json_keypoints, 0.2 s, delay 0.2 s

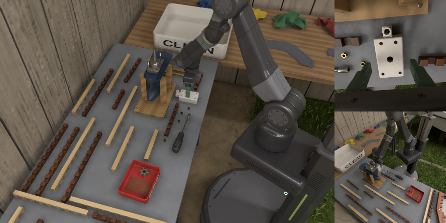R 507 -43 65, 0 0 -100, 41 -91 0, 69. Base. Camera -104 866 1115, 43 -52 -74, -77 -64 0
{"arm": {"points": [507.6, -43.5, 184.6, 489.3, -2.5, 64.8, 525.4, -83.4, 64.4]}, "base": [0.0, 0.0, 0.000]}

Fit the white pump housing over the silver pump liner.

{"arm": {"points": [509.7, -42.4, 174.8, 491.4, -1.4, 55.0, 527.5, -82.3, 54.6]}}
